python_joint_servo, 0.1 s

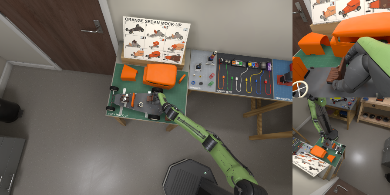R joints 22 31 63 -35 92, 650 -493 936, 70 16 -70, 25 -97 4, 20, tips 15 23 124, 15 71 125, 6 45 63, -10 43 56. Torso joints 811. Base. Camera 547 -167 2220, 10 -24 -97, -92 -40 0
arm.servo_j([0.381, 0.541, 1.093, -0.615, 1.611])
arm.gripper.move(0.020)
arm.move_thumb(0.015, 0.023, 0.124)
arm.move_index(0.015, 0.071, 0.125)
arm.move_middle(0.006, 0.045, 0.063)
arm.move_ring(-0.010, 0.043, 0.056)
torso.move(0.811)
base.move(0.000, 0.000, 0.000)

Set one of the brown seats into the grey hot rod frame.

arm.servo_j([0.389, 0.537, 1.060, -0.589, 1.606])
arm.gripper.move(0.005)
arm.move_thumb(0.015, 0.037, 0.121)
arm.move_index(0.016, 0.057, 0.122)
arm.move_middle(0.006, 0.045, 0.062)
arm.move_ring(-0.010, 0.043, 0.055)
